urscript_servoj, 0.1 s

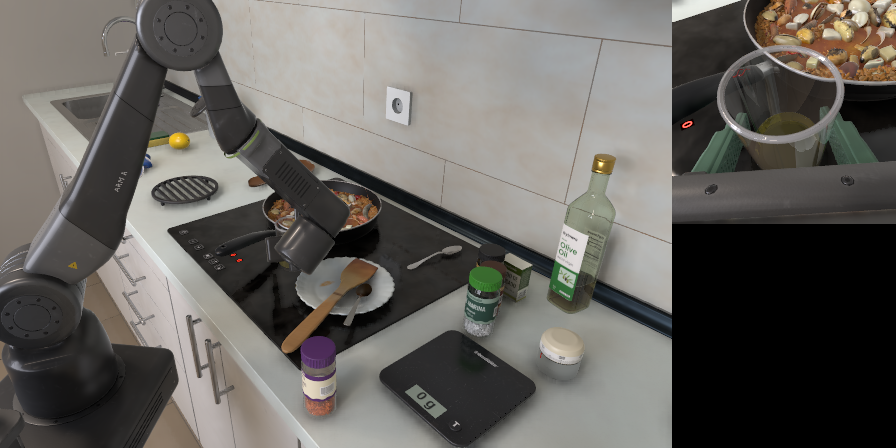R joints 63 42 98 75 63 46, 408 -294 40, 81 29 -50, 34 -94 0, 67. Torso joints 471. Camera -466 -513 573, 87 12 -47, 14 -99 -1
servoj([1.0918, 0.7280, 1.7129, 1.3032, 1.0961, 0.7993])
rq_move(99)
set_torso([0.471])

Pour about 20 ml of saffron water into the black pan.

servoj([1.0919, 0.7277, 1.7122, 1.3023, 1.0971, 0.8012])
rq_move(139)
